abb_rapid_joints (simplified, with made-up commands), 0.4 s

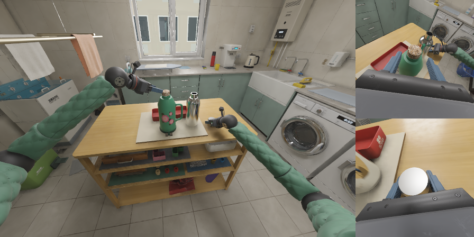R joints 21 46 -19 112 -146 57 21, 839 -363 25, 81 18 -56, 22 -98 0, 60. L joints 65 39 -49 116 72 -58 -171, 786 14 325, 46 -76 -46, -85 -52 0, 66. Torso joints 646. Base. Head -8 35. Camera 150 -14 571, 81 -11 -58, -14 -99 0
T_ROB_R: MoveAbsJ [20.7,45.6,-19.5,112.2,-145.8,57.1,20.8], v10, fine, tool0;
T_ROB_R: g_MoveTo 59.7;
T_ROB_L: MoveAbsJ [65.2,39.0,-49.2,115.6,72.1,-57.5,-171.2], v10, fine, tool0;
T_ROB_L: g_MoveTo 65.9;
Set_torso [645.6];
Set_base [0.0,0.0,0.0];
Set_head [-7.9,34.9];

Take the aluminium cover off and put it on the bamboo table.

T_ROB_R: MoveAbsJ [20.6,45.4,-19.6,112.0,-146.0,57.0,20.8], v10, fine, tool0;
T_ROB_R: g_MoveTo 56.0;
